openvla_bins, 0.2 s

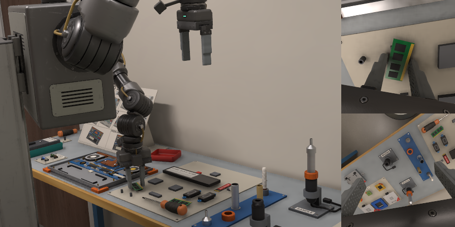R 64 -141 1313, 6 97 23, -39 -19 90, 110. L -119 242 1787, 7 97 22, 93 -14 33, 34. Base. Camera 1457, -6 -97 -23

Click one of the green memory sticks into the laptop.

128 128 128 128 128 128 255 128 128 128 128 128 128 44 128 128 128
